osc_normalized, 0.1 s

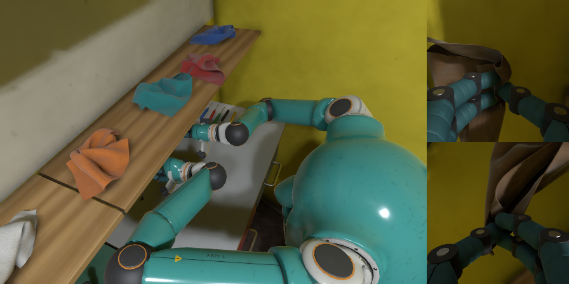R 568 -86 1063, 96 1 -27, 19 70 69, 0, tips 0 -4 146, 12 6 147, -12 4 146. L 570 84 1066, 97 0 -26, 26 1 97, 0, tips 0 8 144, 12 -6 146, -12 -6 146. Base. Camera 141 428 1659, 34 -61 -71, -91 -42 -7

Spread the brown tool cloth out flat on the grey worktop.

[-0.177, 0.001, 0.000, 0.000, 0.000, 0.000, 1.00, 0.000, 0.000, 0.000, 0.000, 0.000, 0.000, 0.000, 0.000, 0.000, -0.176, 0.003, -0.003, 0.000, 0.000, 0.000, 1.00, 0.000, 0.000, 0.000, 0.000, 0.000, 0.000, 0.000, 0.000, 0.000, 0.000, 0.000, 0.000]
